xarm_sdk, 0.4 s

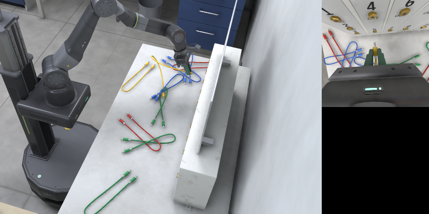R 668 247 977, 39 0 -92, 0 -100 0, 12. Base. Camera 805 -1040 2190, -13 64 -76, 96 27 6
arm.set_servo_cartesian([668.0, 246.9, 977.5, 179.8, -23.1, 0.2])
arm.set_gripper_position(94)
base.move(0.0, 0.0, 0.0)

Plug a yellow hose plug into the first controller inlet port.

arm.set_servo_cartesian([686.7, 246.3, 890.4, 179.9, -23.2, 0.2])
arm.set_gripper_position(3)
base.move(0.2, -0.1, 0.0)
